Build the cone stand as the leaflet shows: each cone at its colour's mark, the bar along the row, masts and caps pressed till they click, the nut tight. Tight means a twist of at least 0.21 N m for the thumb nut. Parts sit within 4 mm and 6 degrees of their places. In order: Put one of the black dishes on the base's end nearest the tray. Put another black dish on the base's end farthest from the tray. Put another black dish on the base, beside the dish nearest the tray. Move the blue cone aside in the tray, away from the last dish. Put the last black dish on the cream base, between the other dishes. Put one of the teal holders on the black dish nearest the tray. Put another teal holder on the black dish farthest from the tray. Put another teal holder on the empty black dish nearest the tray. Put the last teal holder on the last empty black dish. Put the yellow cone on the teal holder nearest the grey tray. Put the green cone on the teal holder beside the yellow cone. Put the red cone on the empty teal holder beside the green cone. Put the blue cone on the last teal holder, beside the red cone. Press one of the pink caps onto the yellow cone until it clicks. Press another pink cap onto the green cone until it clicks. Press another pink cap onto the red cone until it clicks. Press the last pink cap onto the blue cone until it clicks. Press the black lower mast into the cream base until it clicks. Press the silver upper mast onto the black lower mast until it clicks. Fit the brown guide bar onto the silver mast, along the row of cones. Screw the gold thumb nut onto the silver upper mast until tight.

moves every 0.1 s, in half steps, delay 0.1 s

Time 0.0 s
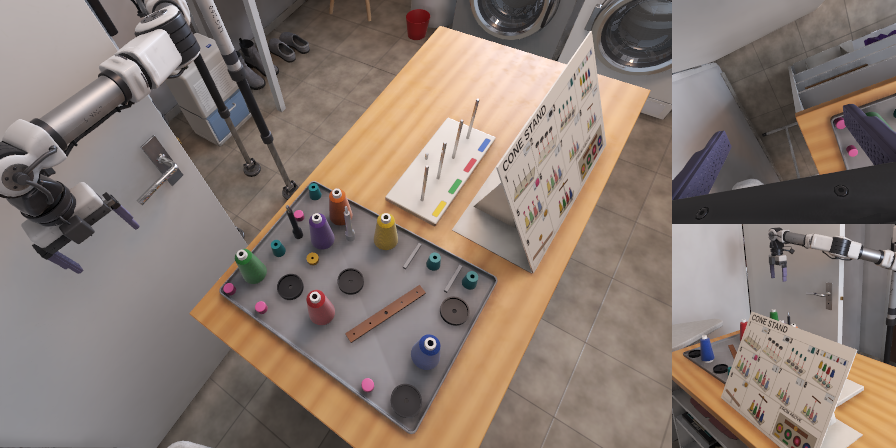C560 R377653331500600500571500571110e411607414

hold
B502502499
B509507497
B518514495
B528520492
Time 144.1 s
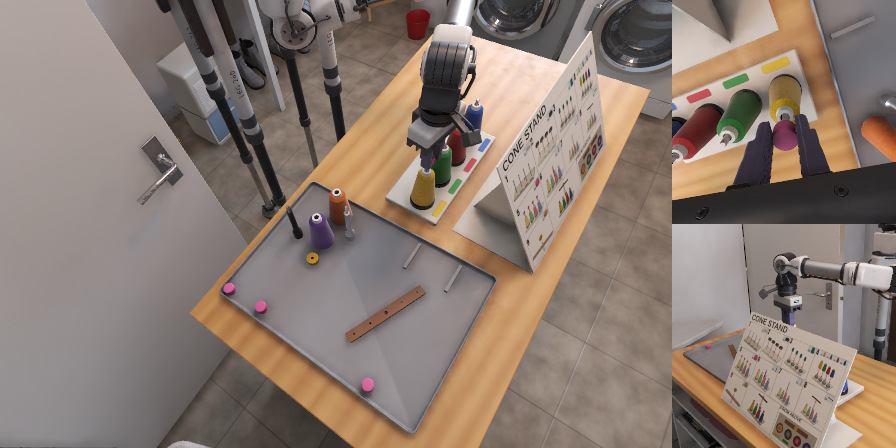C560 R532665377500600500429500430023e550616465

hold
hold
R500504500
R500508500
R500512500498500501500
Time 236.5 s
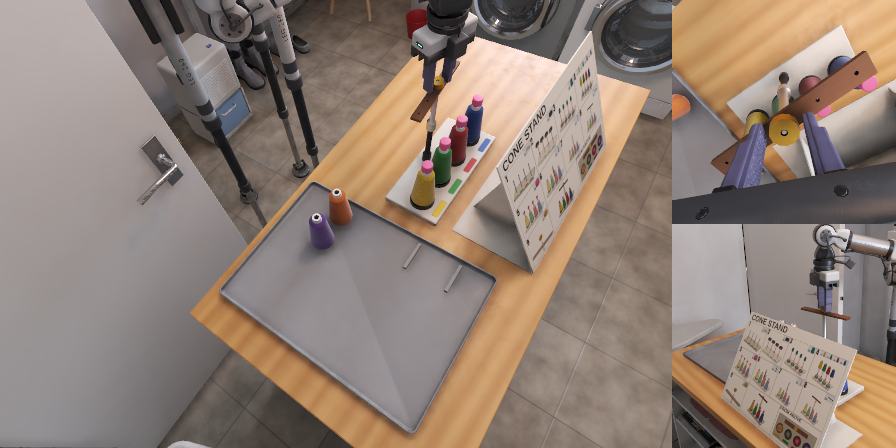C560 R537643409500600500584500554037e507608491

R500500500500432500500
R500500500500406500500
R500500500500392500500
R500500500500390500500
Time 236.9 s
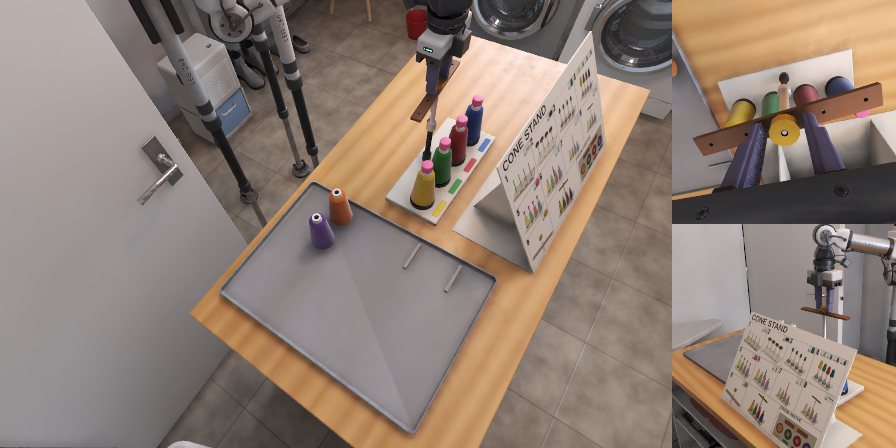C560 R537643409500600500561500579037e506606492

R500498500500388500500e487470503
R500500500500388500500
R500500500500388500500
R500500500500390500500
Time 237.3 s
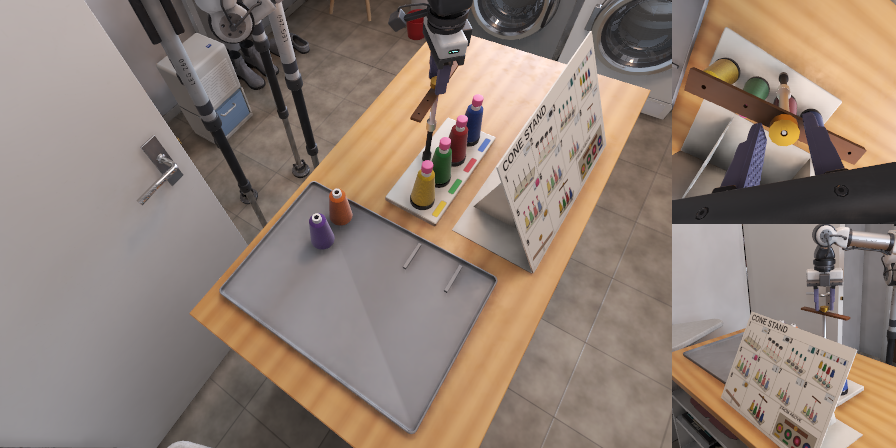C560 R537643409500600500487500599037e504600492

R500500500499390498500e500498503
R500500500499390498500
R500500500500390500500e501504502
R501498502500388500500e500502500
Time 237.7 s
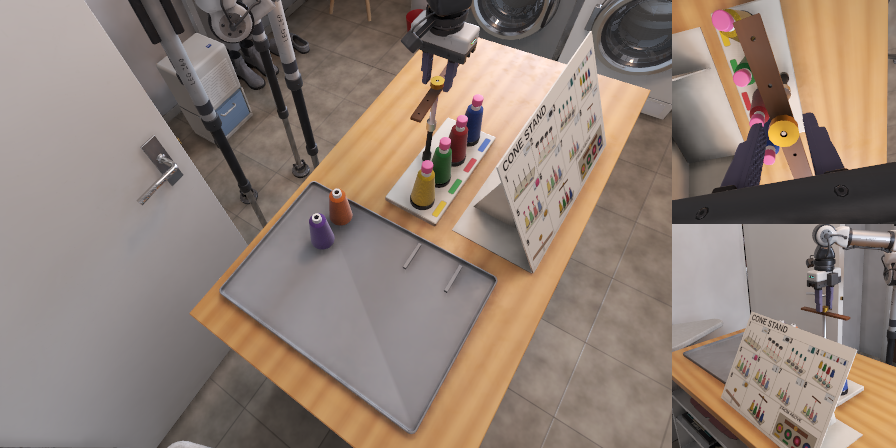C560 R537643409500600500415500552037e503598492

R500500500500388500500
R500500500500390500500e501502502
R500500500500390500500
R500500500500388500500e498498501
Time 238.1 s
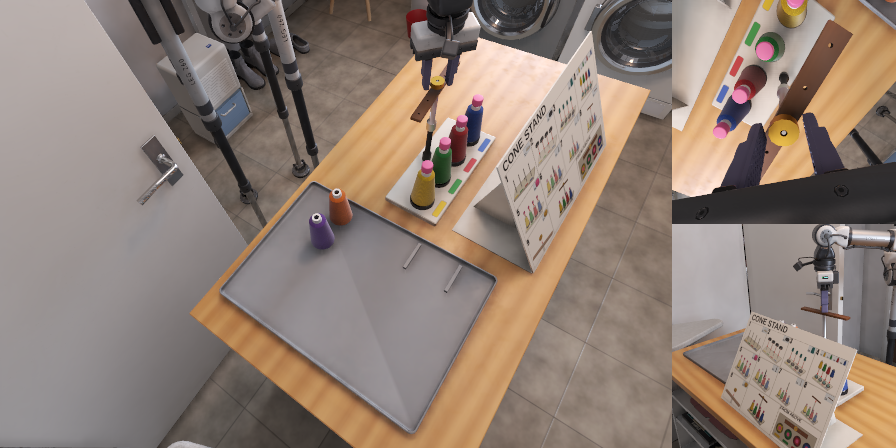C560 R537643409500600500403500476037e503598492

R500500500499388498500e501504502
R500500500499390498500
R500500500500390500500e500502500
R500500500500388500500e502504499
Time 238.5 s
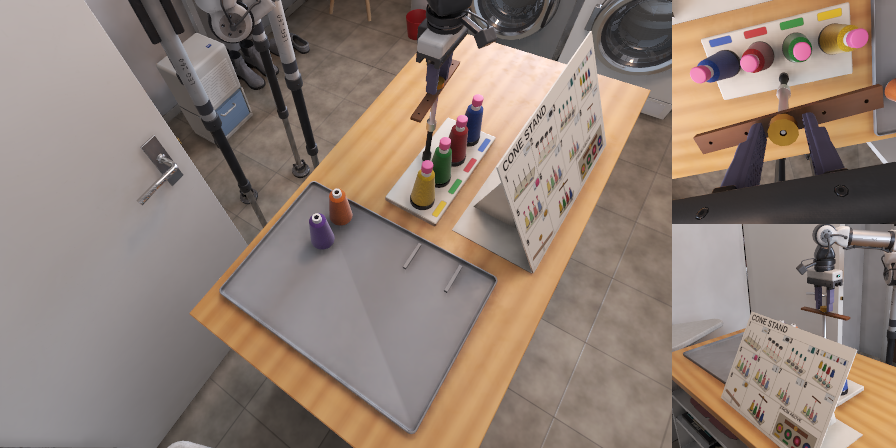C560 R537643409500600500441500419037e503598492

R500500500500388500500e500502500
R500500500500390500500e503504500
R500500500500390500500
R500500500500390500500e502502499
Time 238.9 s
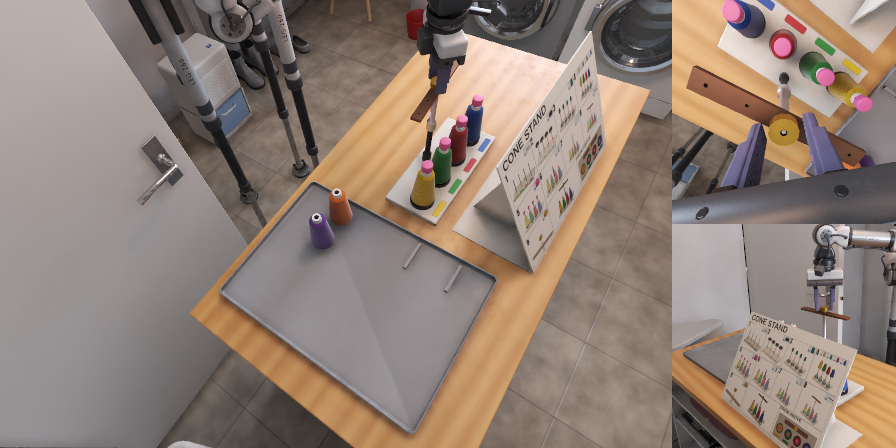C560 R537643409500600500525500403037e503598492

R500500500500388500500e501504502
R500500500500394500463
R500500500500416500500
R500500500500444500500
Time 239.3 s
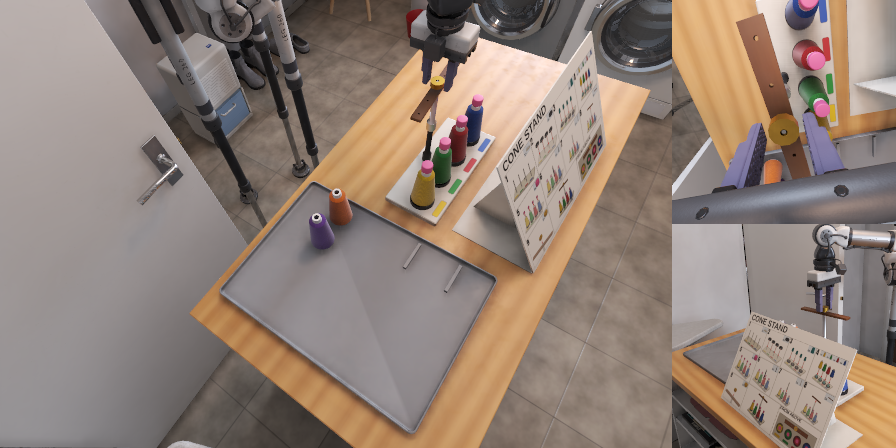C560 R537643409500600500586500449037e503598492

R500500500500472500500
hold
hold
hold
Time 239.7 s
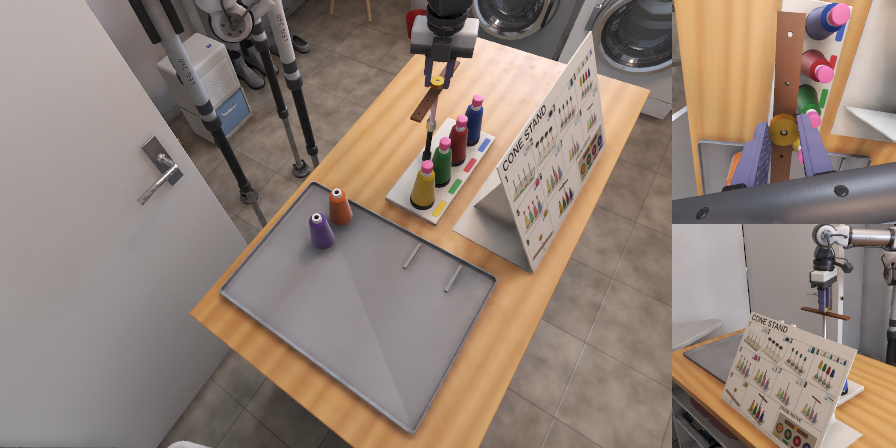C560 R537643409500600500596500473026e502596492

hold
R500500500500516500500
R500500500500538500500
R500500500500568500500
R500500500500594500500
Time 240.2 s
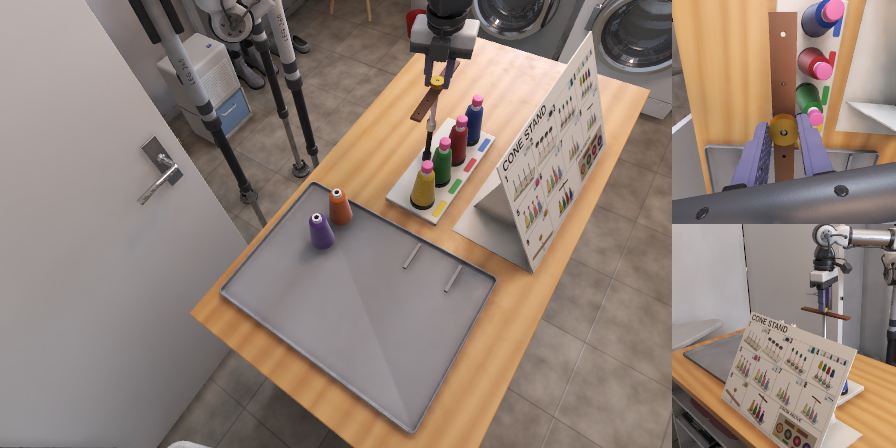C560 R537643409500600500592500462026e502597492

R500500500500608500500
R500500500500612500500
R500500500500612500500
R500500500500610500500e512530498
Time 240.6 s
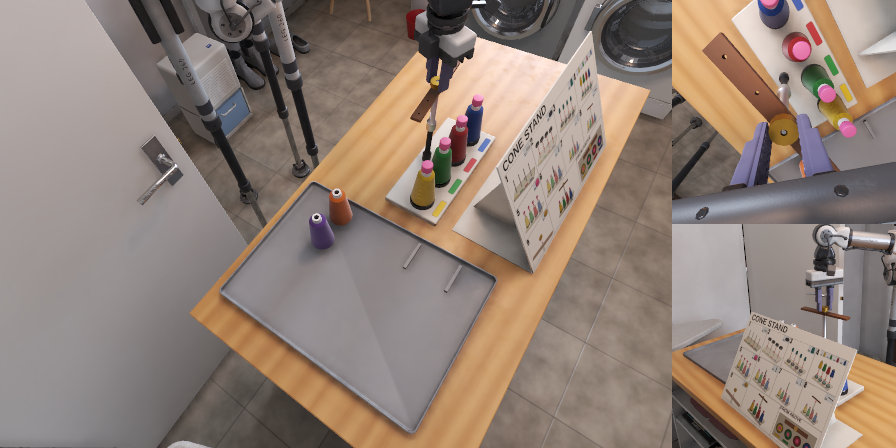C560 R537643409500600500553500415026e504601492

R500500500500610500500
R500500500500612500500
R500500500500612500500
R500500500500610500500e502504499
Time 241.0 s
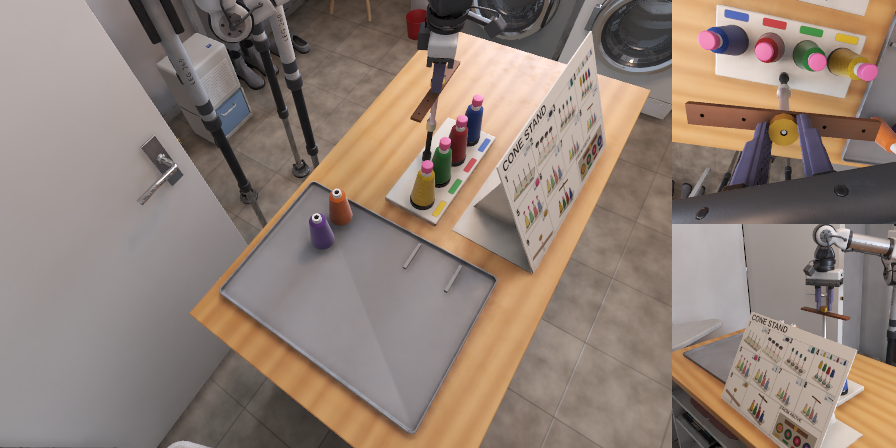C560 R537643409500600500467500406026e507607492

R500500500500610500500e497494503
R500500500500612500500
R500500500500612500500
R500500500500612500500e498496501
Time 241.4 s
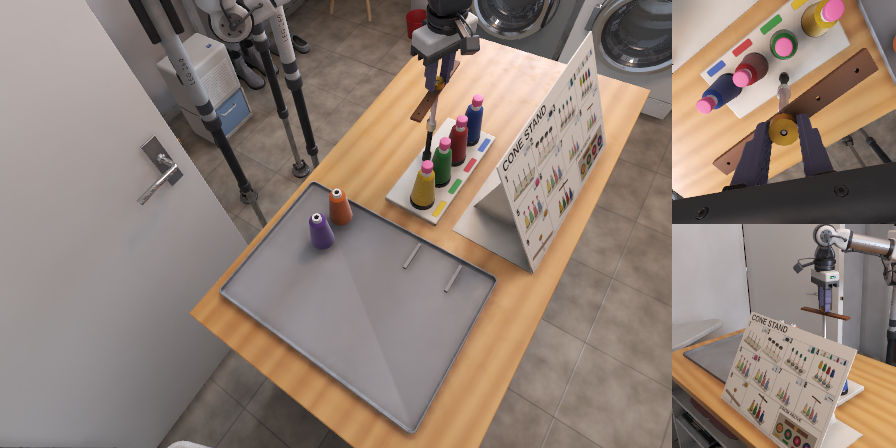C560 R537643409500600500415500448026e507608492

R500500500500610500500
R500500500500610500500
R500500500500612500500e503506497
R500500500500612500500e496488501
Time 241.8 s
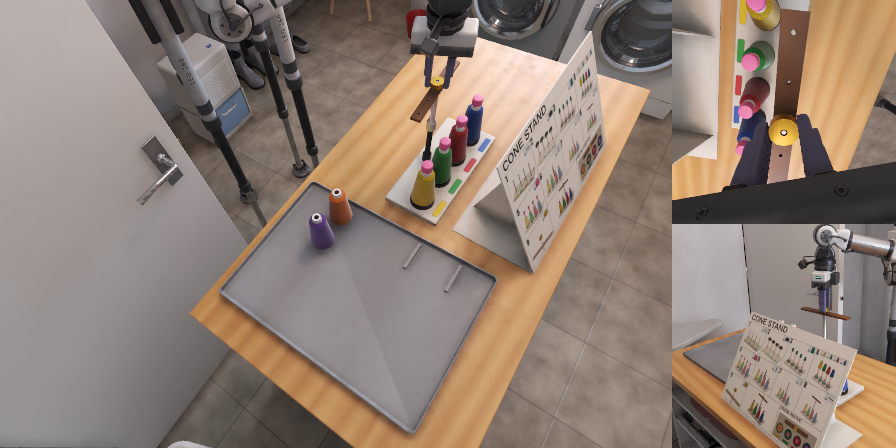C560 R537643409500600500406500534026e507609491

R500500500500612500500
R500500500500610500500
R500500500500610500500e498494501
R500500500500612500500
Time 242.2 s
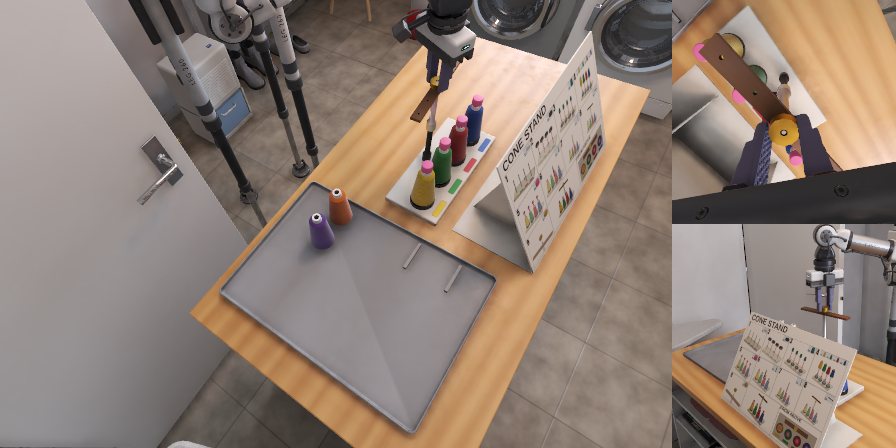C560 R537643409500600500450500586026e507609491

R498500501500612500500
R500500500500612500500e505512496
R500500500500612500500e495488504
R500500500500606500500
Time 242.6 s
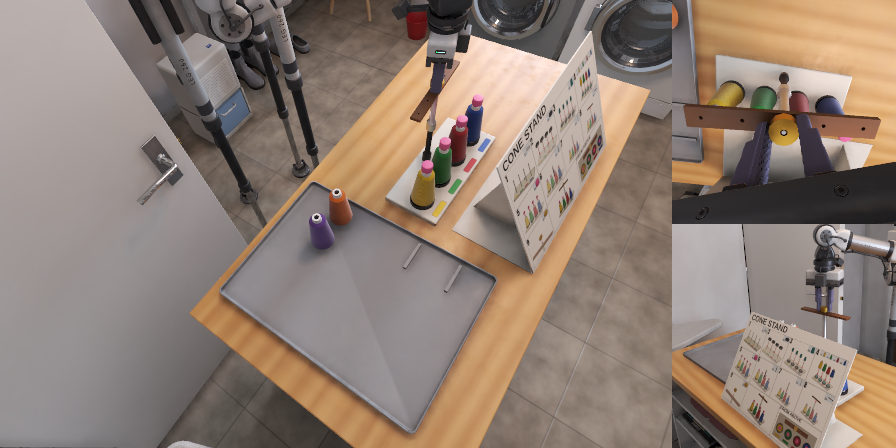C560 R537643409500600500526500597026e507609491

R500500500500582500500
R500500500500556500511
R500500500500528500500
hold
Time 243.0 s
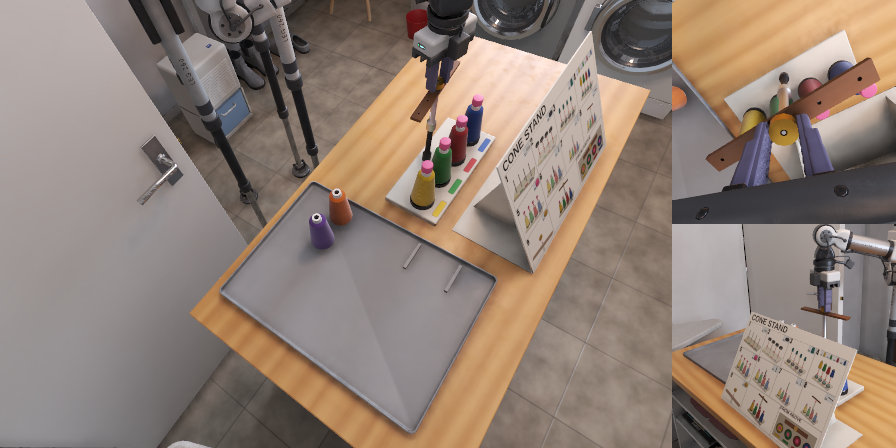C560 R537643409499600500580501560026e507609491

hold
R500500500500500500500
hold
R500500500500498500500
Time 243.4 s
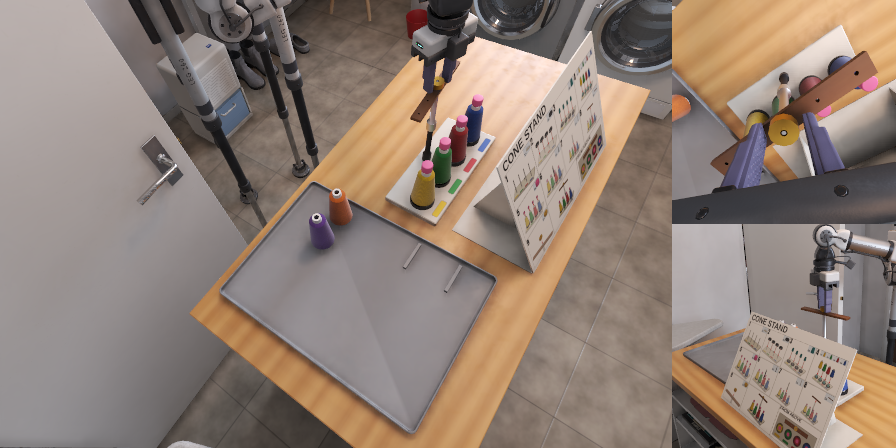C560 R537643409500600500585501553037e507609491

R500500500500484500500
R500500500500464500500
R500500500500434500500
R500500500500408500500e491476505
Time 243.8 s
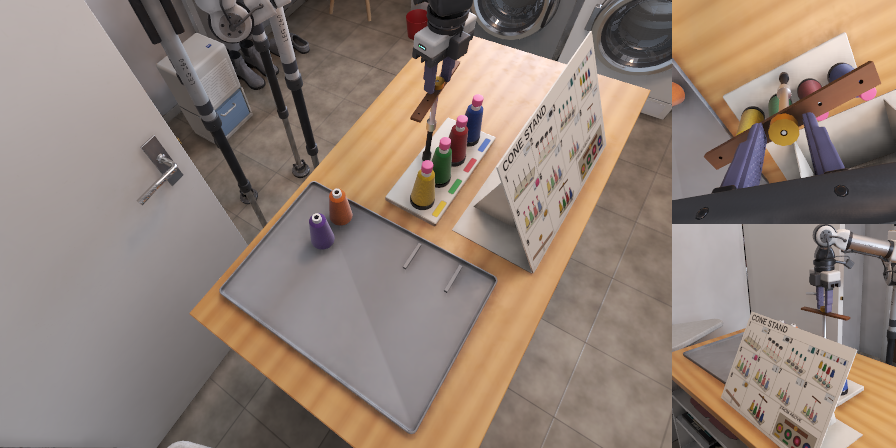C560 R537643409500600500574500567037e507609491

R500500500500396500500
R500498500500392500500
R500500500500392500500
R500500500500392500500
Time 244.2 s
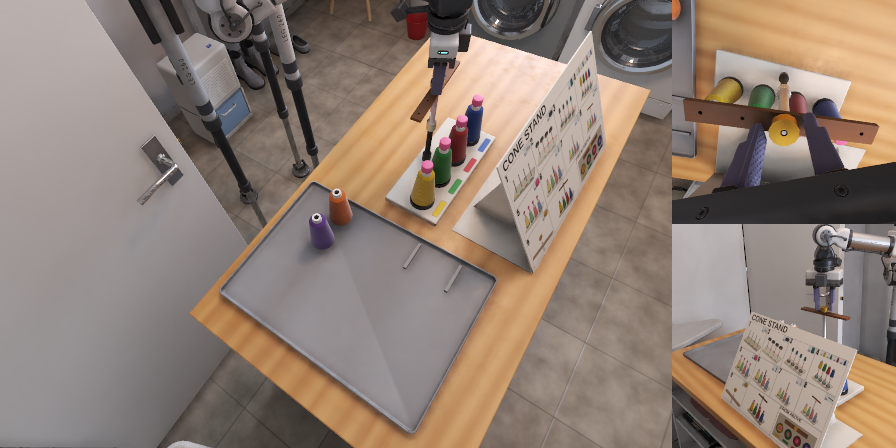C560 R537643409500600500509500600037e505604492

R500500500500392500500
R500500500500392500500
R500500500500392500500
R500500500500394500500e497496503
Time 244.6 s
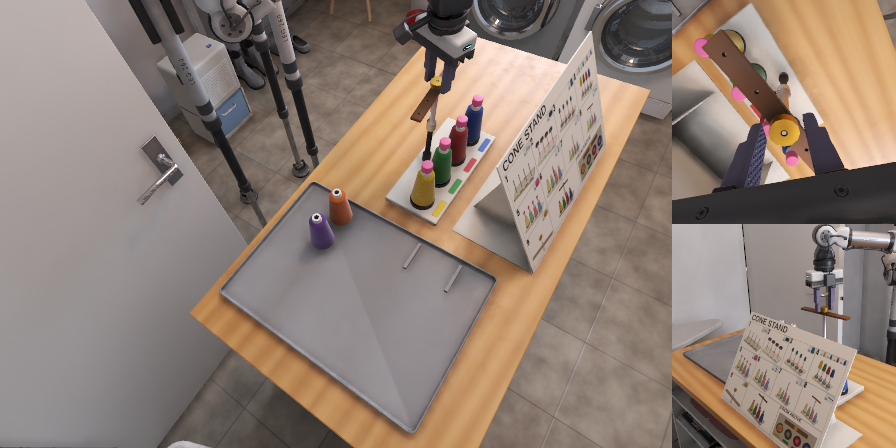C560 R537643409500600500437500578037e504599492

R500500500499394498500
R500500500500392500500e501504502
R500498500500392500500e501504502
R500500500500392500500
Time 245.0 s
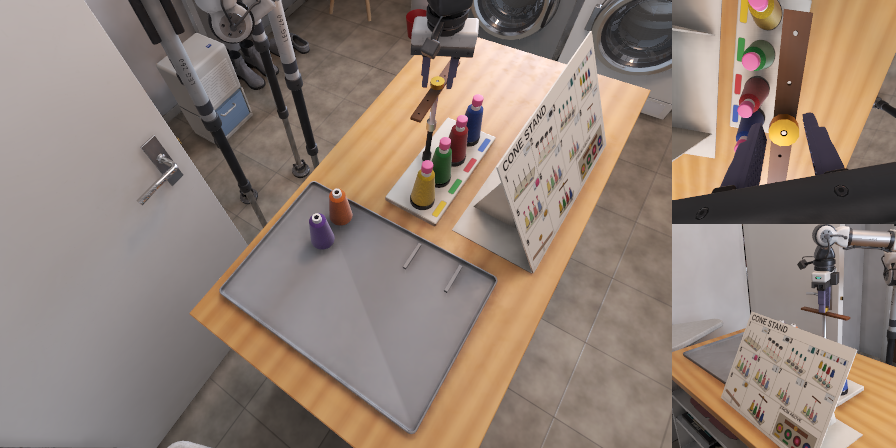C560 R537643409500600500401500513037e503598492

R500500500500392500500e501504502
R500500500500392500500
R500500500500392500500e498498501
R500500500500392500500e501504502
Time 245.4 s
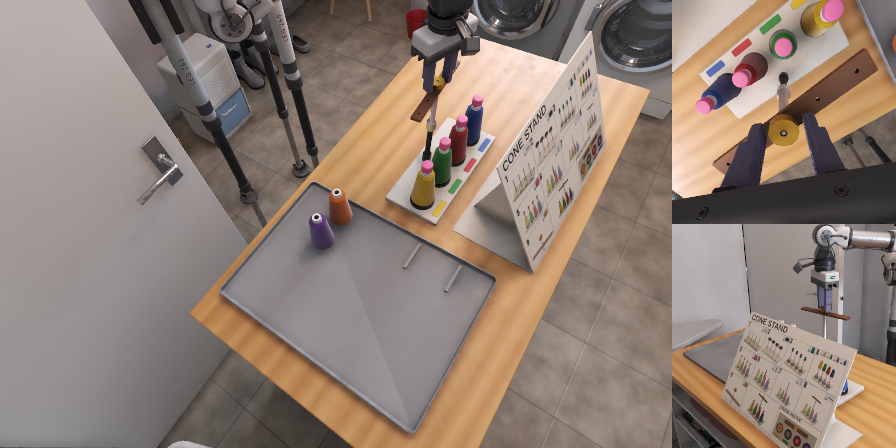C560 R537643409499600500420500440037e503598492

R498500501500392500500
R500500500500394500500e501502502
R500500500502394499500e501504502
R500500500500392500500
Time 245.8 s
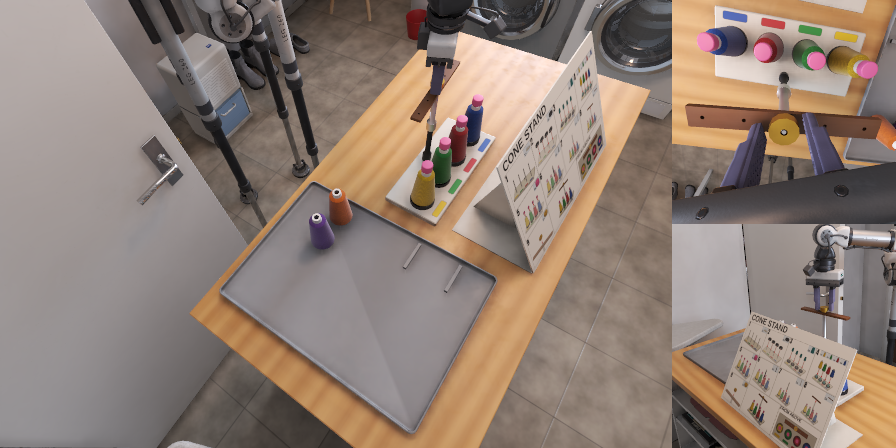C560 R537643409499600500484500401037e503598492

R500500500500392500500e501504502
R500500500500392500500e501504502
R500502500500392500500
R500500500500392500500e500500500
